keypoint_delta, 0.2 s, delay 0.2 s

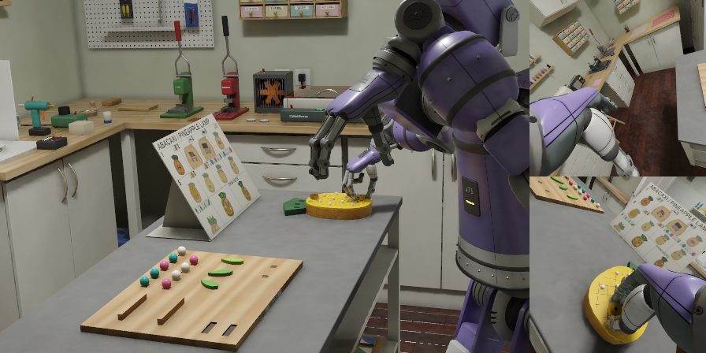R 251 655 2186, 0 100 0, -100 0 -7, 25, tips 15 26 124, 23 65 125, 7 67 125, -10 40 66. L 117 288 1125, 0 100 0, 93 0 37, 96, tips 15 12 123, 21 -106 124, 4 -106 125, -13 -107 122. Base. Camera 1569, -1 26 97, 100 4 0

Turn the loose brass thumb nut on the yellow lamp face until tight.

R498501501481501479525501518t501514496i499492498m499492498r500500500 L500500500 B500500500
